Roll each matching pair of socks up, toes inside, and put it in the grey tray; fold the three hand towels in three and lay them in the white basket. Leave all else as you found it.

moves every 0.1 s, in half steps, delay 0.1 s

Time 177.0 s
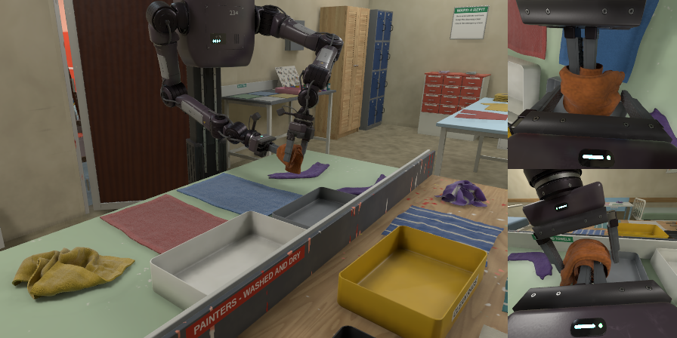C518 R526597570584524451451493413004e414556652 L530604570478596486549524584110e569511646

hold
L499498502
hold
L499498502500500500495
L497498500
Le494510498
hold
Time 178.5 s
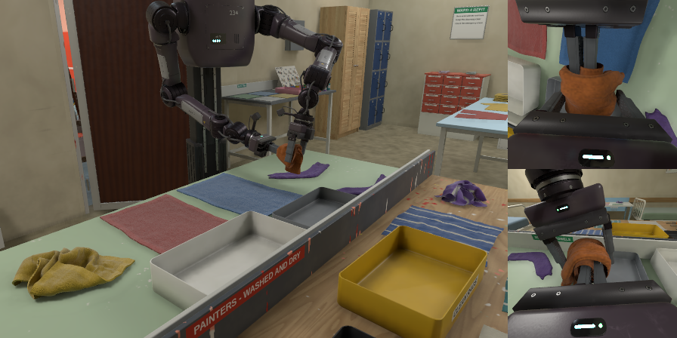C518 R526597570584524451451493413004e414556652 L530604570478596485549524584090e569512647

hold
L497498500500500500495
hold
L499498502500500500495
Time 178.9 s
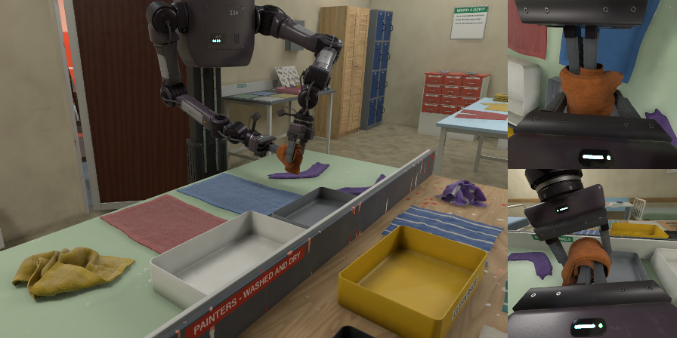C518 R526597570584524451451493413004e414556652 L529604570478596485549524584080e568512647

hold
L499498502500500500495
hold
L497498500501500498495
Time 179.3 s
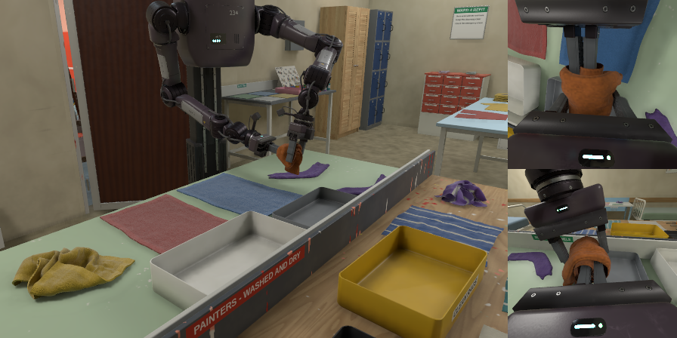C518 R526597570584524451451493413004e414556652 L530604570477596485549524584070e569512647

hold
L496498502500500500495
hold
L498500503500500500495
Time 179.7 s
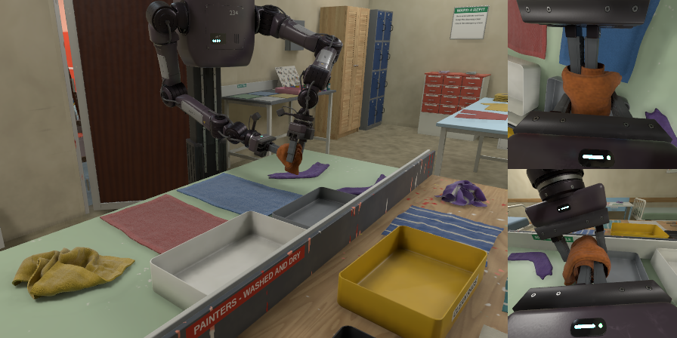C518 R526597570584524451451493413004e414556652 L529604570478596485549524584060e568512646

hold
L499500504500500500495
hold
R497498498500502500500 L496500505500502500495
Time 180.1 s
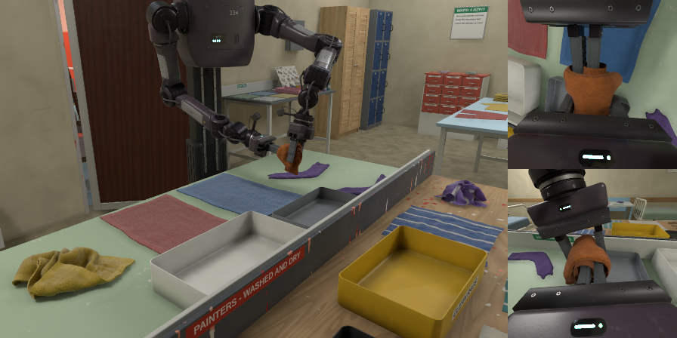C518 R526597571584524452452493413004e414556652 L530604570477596485548524584051e568512646

hold
L496498505501500498495
hold
L496500505500502500495
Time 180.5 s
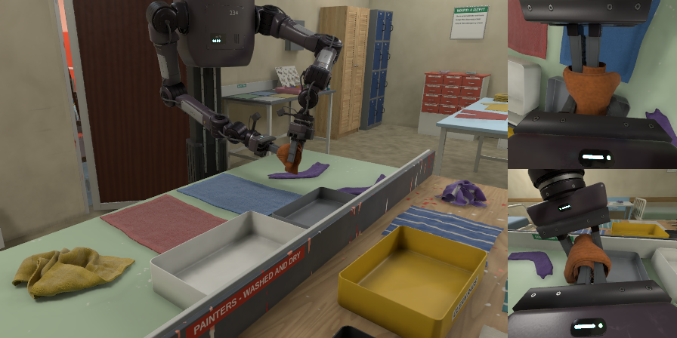C518 R526598571584524451451493413004e414556652 L530604570478596485549524584042e568512646

hold
L496500505500500500495
hold
L498500506500502500495
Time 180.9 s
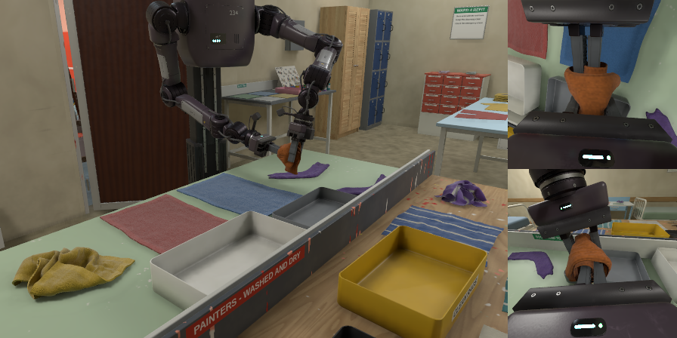C518 R526598571584524452452493413004e414556652 L530603570478596485549524584034e568512646

hold
L498500506501500498495
L498500506501500498500
L498502506500502500495
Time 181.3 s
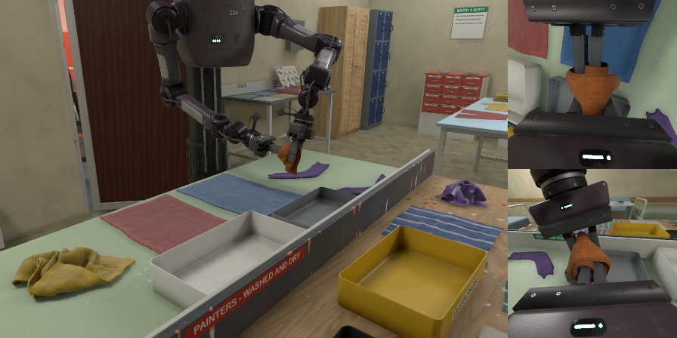C518 R526598571584524452452493413004e414556652 L530603570478596485548524584027e568512646

hold
L499500509501500498495
hold
hold
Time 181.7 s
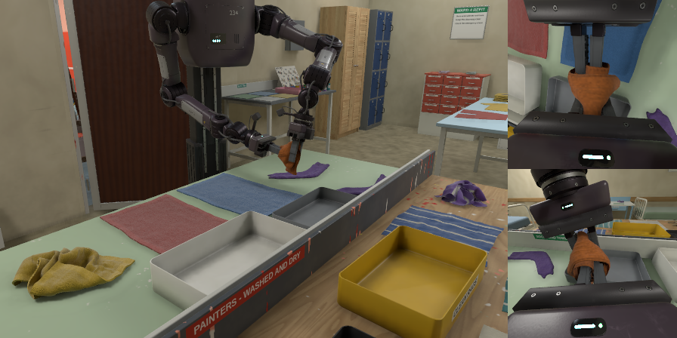C518 R526598571584524452452493413005e414556652 L530603569478596485548525584022e568512646

L497502508502502501500
L496502505502502501495
L496500505e496508499
L495498504
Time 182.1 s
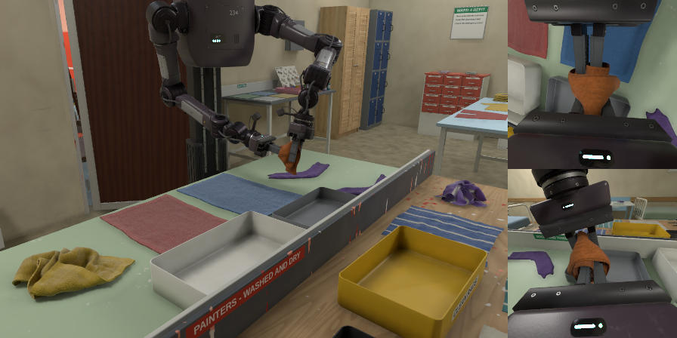C518 R526598571584524452452493413005e414556652 L529603569478596485549524584021e568512646

L495500504
R496496495 L494498501500502500495
L494498501
hold
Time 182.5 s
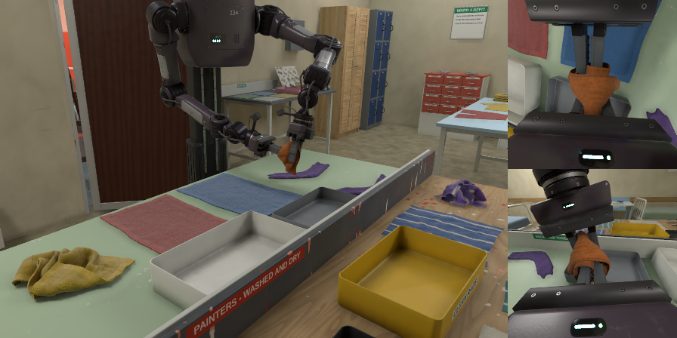C518 R526598571584524451452493413005e413556652 L529603569478596485549524584020e567513646

L496498502
hold
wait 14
R498498499501500498510
R498498499501500498507
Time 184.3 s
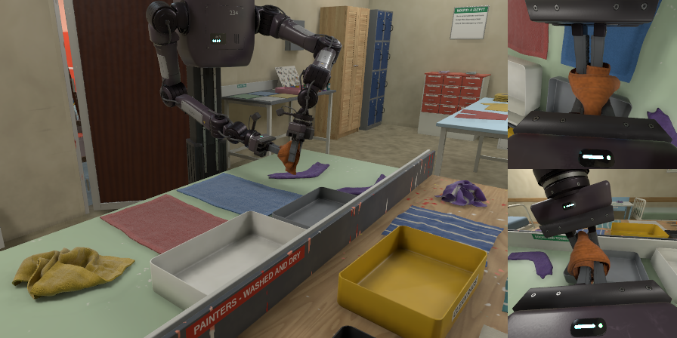C518 R526597571584524451451493413005e414556652 L529603569478596486549524584020e567513645

R498498499500502500500 L495498504500500500505
hold
hold
L494498501499500502505
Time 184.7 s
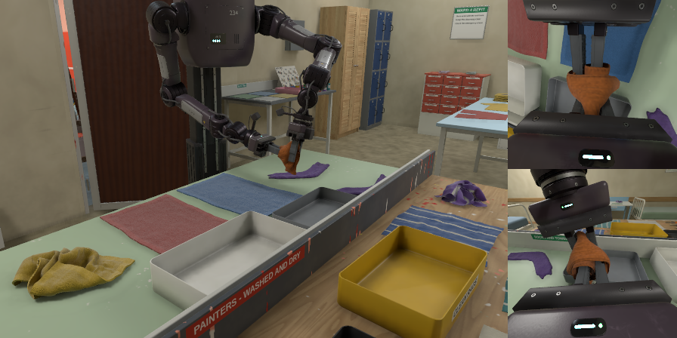C518 R526597570583524451451493413010e414556653 L529603569478596486549524584019e567513645

hold
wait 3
R499496502
R498496503
R495496504 L496498502500500500505
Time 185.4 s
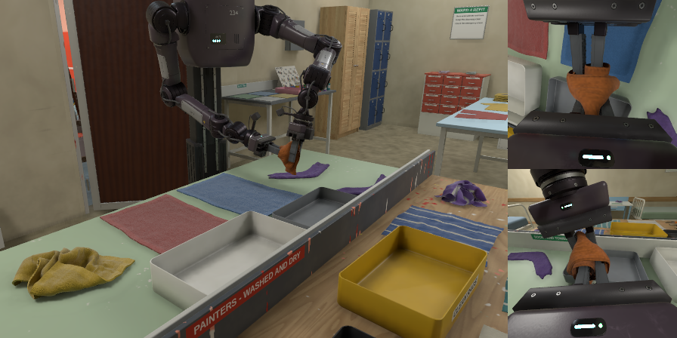C518 R526597570583525451451493413010e413555653 L529603569477596485549524584018e567513646

R493494507 L496498502
R490494507
R487494508 L497498500498500499505
R487494508
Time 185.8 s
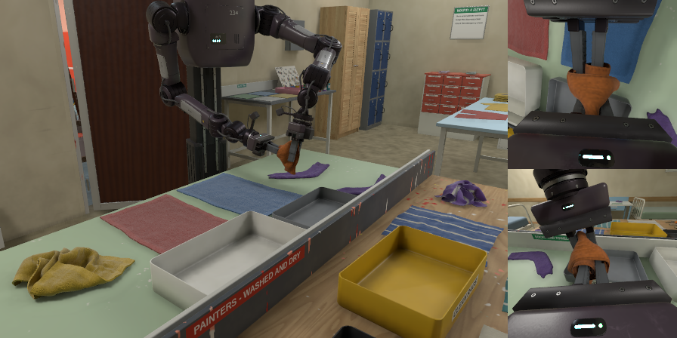C518 R524597571583525451451493413010e412555654 L529603569477596486549524584017e567513646

R486496509 L500500500500500500505
R487496508
L497498500500500500505
hold
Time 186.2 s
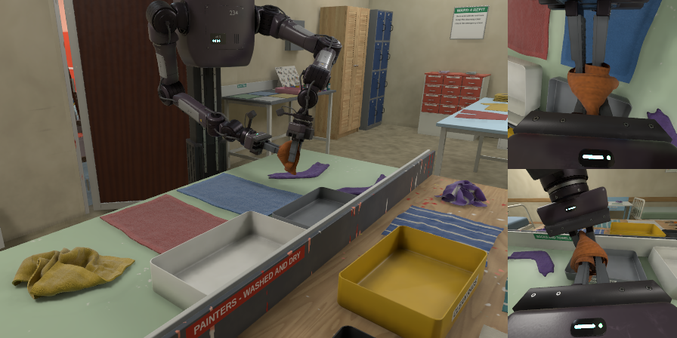C518 R522596573584524451451493413011e410554656 L529603569477596485549524584015e567513646

hold
R496498502
R492496504
R487494508
R479492512
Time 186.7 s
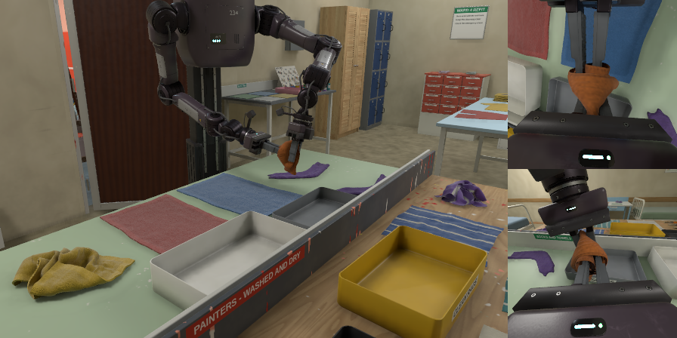C518 R521596573584524451451493413011e410554656 L529603569477596485549524584014e567513646

R472490514
R470492518
R470494518
R470496518497498500500
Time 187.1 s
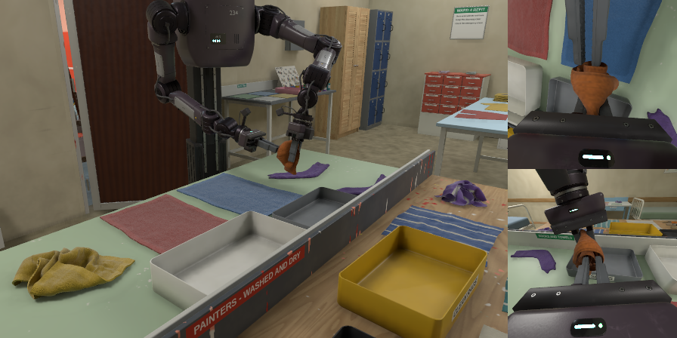C518 R516594576583525451451493413012e406553660 L529603569477596485549524584014e567513646

R469500519496498505500
R467502518496498505500
R469504519496498505500e471492506
R470506518496498505500
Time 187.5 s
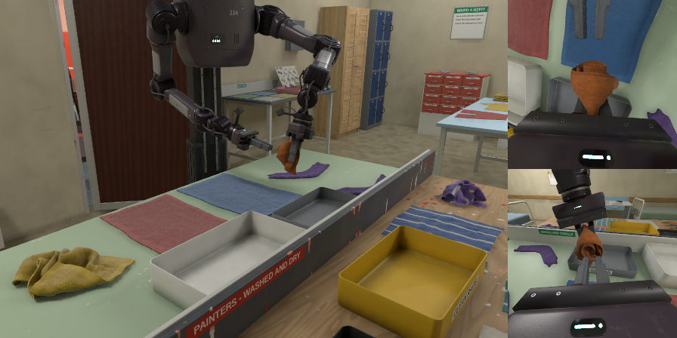C518 R510594580584525451452490413012e400550663 L529603569477596485549524584014e567513646

R475506514498500503500
R482506512498500503500
R489504509
R494502505
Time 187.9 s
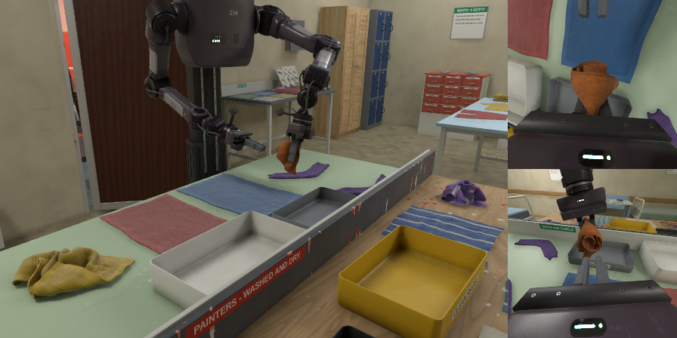C518 R504596583583527451453487413012e395548665 L529603569477596485549524584014e567513646

hold
hold
hold
R499496502
Re498512499 L499496502e503508500
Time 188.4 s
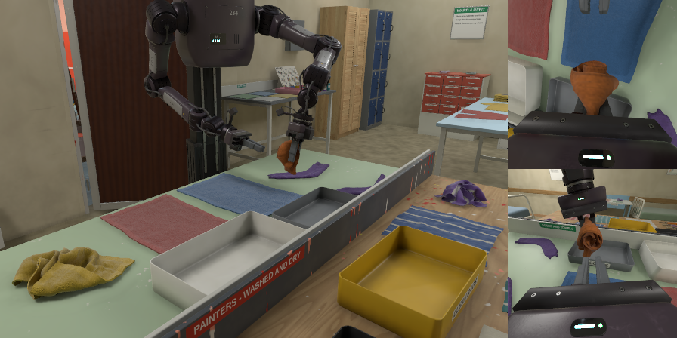C518 R504596583583527451453487413012e395548665 L529603569477596485549524584014e567513645

Re496520502 Le504512501
R497498500e498522503 Le506514499
Re498524506 Le506516499
Re498528506 Le506520499
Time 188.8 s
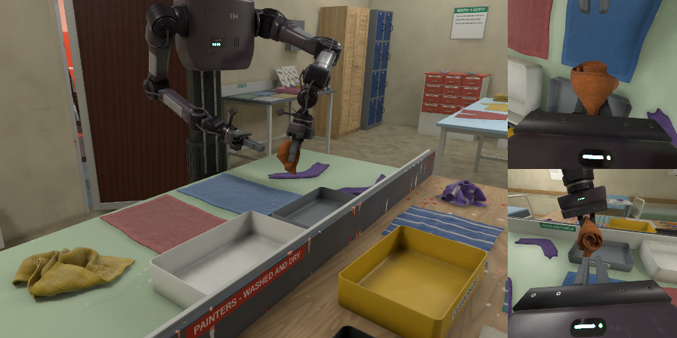C518 R504596583583527451453487413012e394551666 L529603569477596485549524584014e568515646

Re498532506 Le506522499
R499496502e498534506 Le506522499
Re498536506 Le506524499
Re498536506 Le506524499
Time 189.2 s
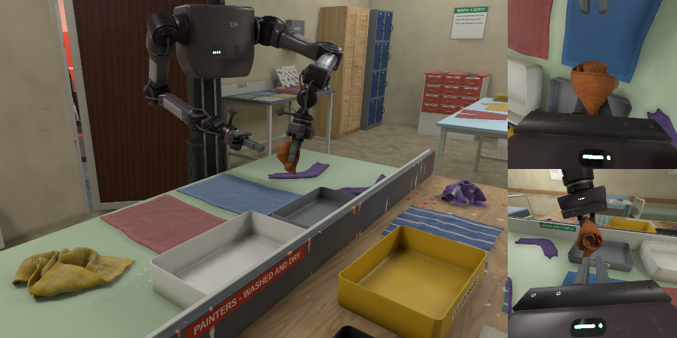C518 R504596583583527451453487413012e393557668 L529603569477596485549524584014e570520646

Re501536506 Le504524498
Re501536506 Le504524498
Re502538504 Le504524498
Re502540504 Le504524498
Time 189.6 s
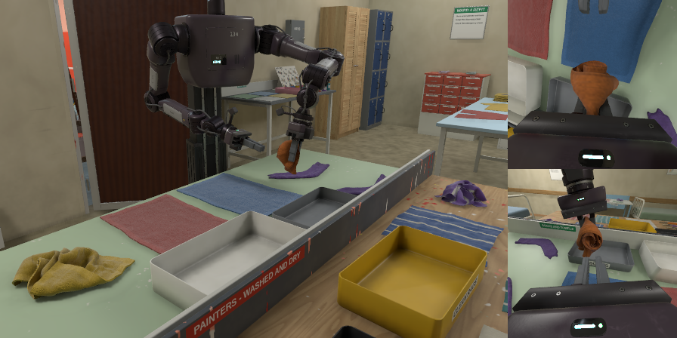C518 R504596583583528451453487413012e392565670 L529603569477596485549524584014e571525646

Re502536504 Le502522497
R499500502e503532502 Le502520497
Re503526500 L497500500e501516496
Re503522500 Le500512497
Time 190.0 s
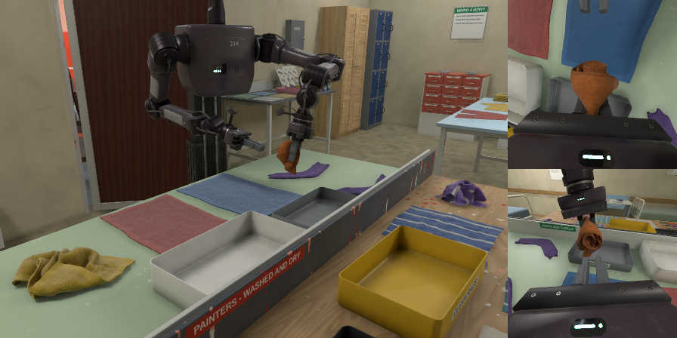C518 R504596583583527451453487413012e392572671 L529603569477596485549524584014e572530646

hold
Re504512498 Le500508497
R497500500 L499500502
hold
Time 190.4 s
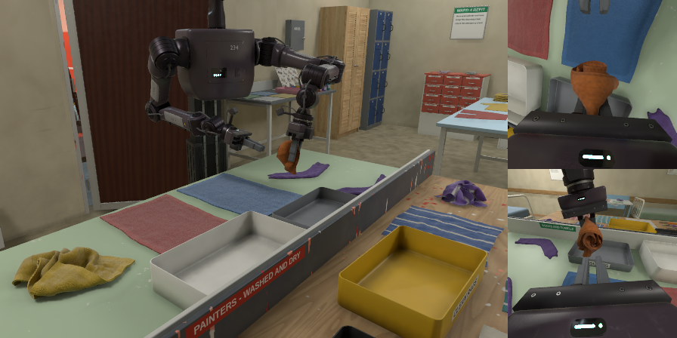C518 R504596583583527451453487413012e392575672 L529603569477596485549524584014e573532646

hold
hold
hold
L500500493498500499500
L505500484496500499500
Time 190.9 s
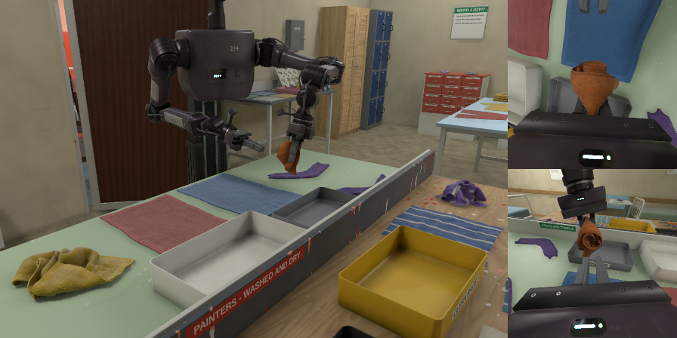C518 R504596583583527451453487413012e392576672 L529603569477596485549524584014e573533646

L508502471493502500500
L511504461491502499500
L513506455491502499500
L512508452488502499500
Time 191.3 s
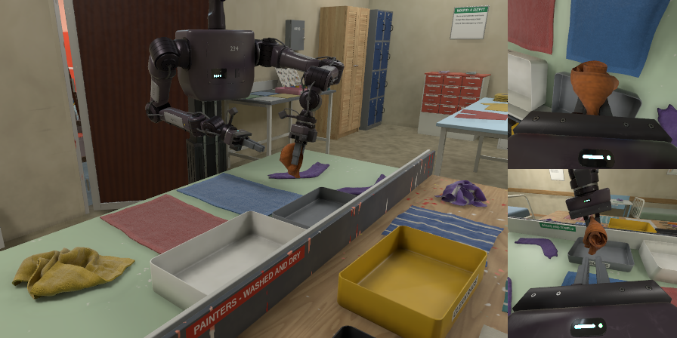C518 R504596583583527451453487413012e392576672 L531604561478596481550528582014e571533644

L513508455488502499500
L512510457490504497500
L513512455490504497500
L513512455488502499500
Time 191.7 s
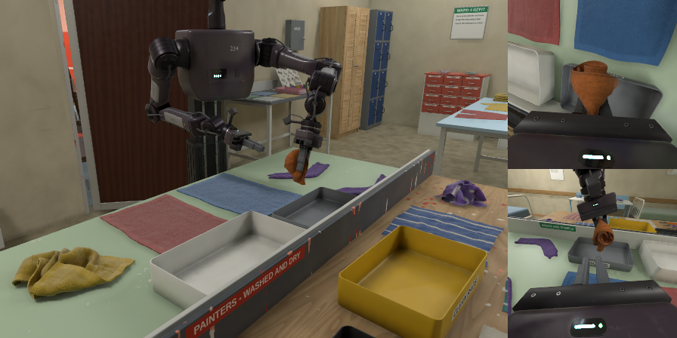C518 R504596583583527451453487413012e392576672 L534606551478594474553534578014e568534640

L513514458488502499500
L513514458491502499500
L513516455493502500500
L514518451492502501500e469496465
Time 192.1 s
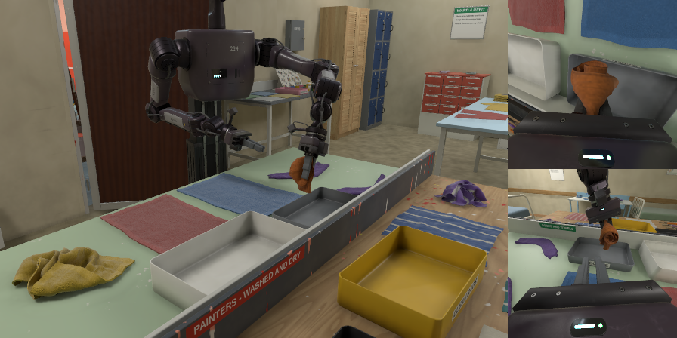C518 R504596583583527451453487413012e392576672 L538610541478592468554539575014e565535636

L514522451492502501500
L514522453493502500500
L511526458493502500500
L510526463493502500500
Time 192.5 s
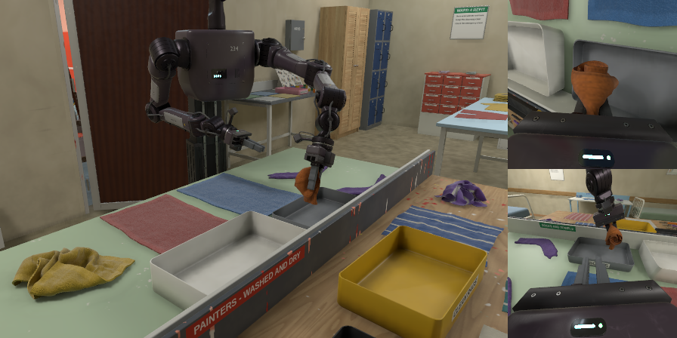C518 R504596583583527451453487413012e392576672 L541615530477590464555543572014e557535628

L508530471493502500500
L507532480493502500500
L504536491
L504540501497500500500e452516485
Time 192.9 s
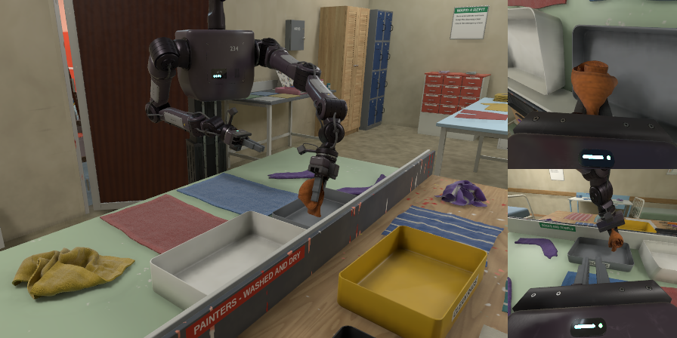C518 R504596583583527451453487413012e392576672 L543623523476589460556546569014e545537622

L506540509e476516495
L510538517e487520501
L516534526e509520511
L520530534e532518523
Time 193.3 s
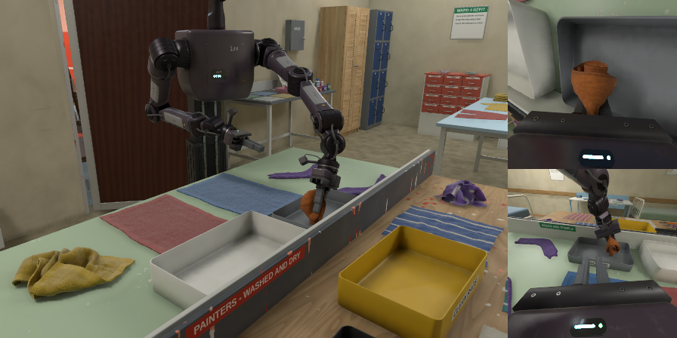C518 R504596583583527451453487413012e392576672 L545632525476588460556546569014e539540620

L523524536e537516527
L519520531e525512520
L514512522e512506514
L505506516e505506506
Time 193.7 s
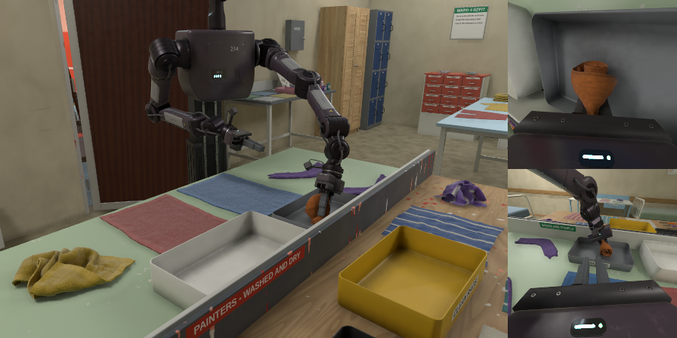C518 R504596583583527451453487413012e392576672 L550638531476588460556547569014e546544625

hold
L496500505
L498498503
hold
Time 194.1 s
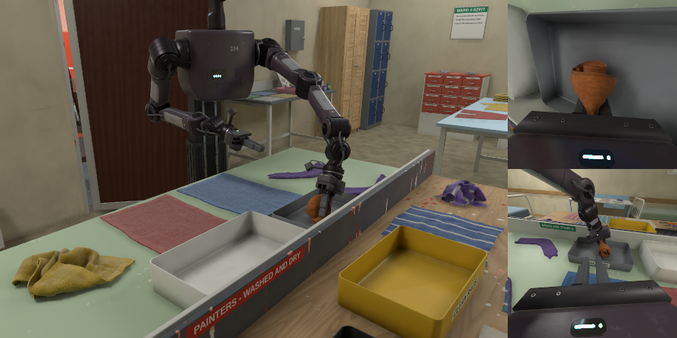C518 R504596583583527451453487413012e392576672 L551639532476588460556547569014e548544626

hold
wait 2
L498496506
hold
hold
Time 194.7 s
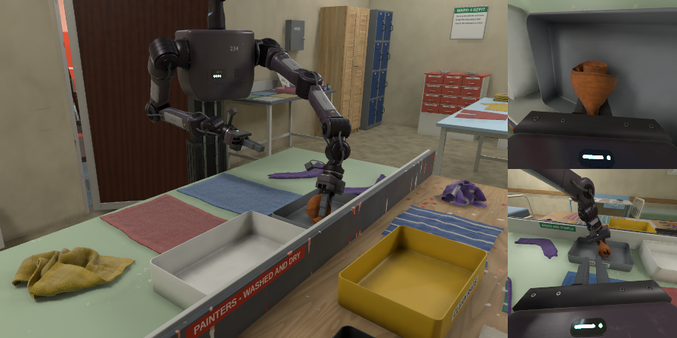C518 R504596583583527451453487413012e392576672 L551638532476588460556547569014e548544626

L498498503
hold
hold
hold
L498500503498500499540
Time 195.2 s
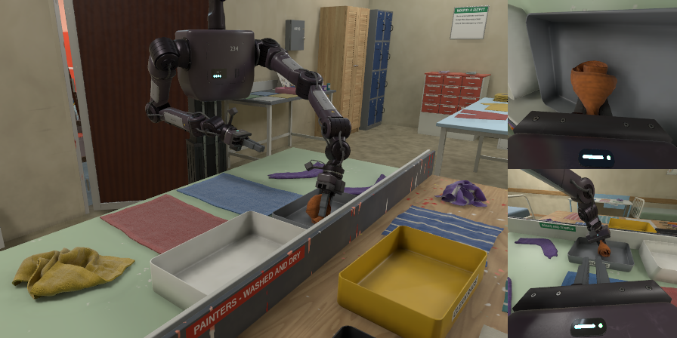C518 R504596583583527451453487413012e392576672 L551638532476588460556547569014e548544626

L498502503498500499540
L499500504500500500540
L498498506500500500540
L498494506500500500540
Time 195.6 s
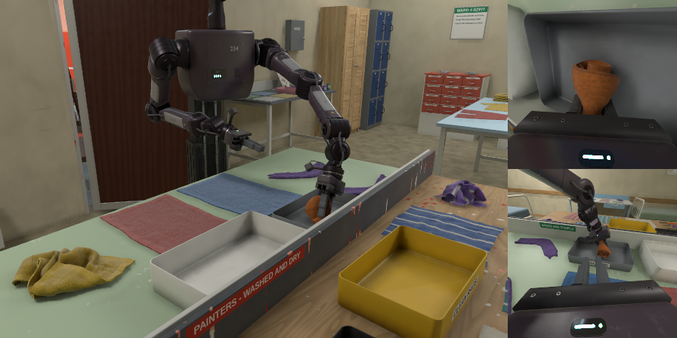C518 R504596583583527451453487413012e392576672 L551639532476588459556547569033e548545626

L500494507
L501494508
L503498510500500500500
L503494510
